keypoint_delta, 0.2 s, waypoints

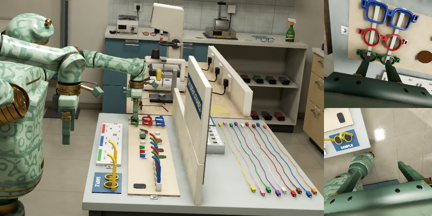R -238 523 1484, 0 100 0, 6 0 -100, 110. L -75 708 2328, 1 100 0, 6 0 -100, 44. Base. Camera 751, 2 28 96, 100 -6 0

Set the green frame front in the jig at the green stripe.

R500500500 L499515499499499500499499500 B500500500
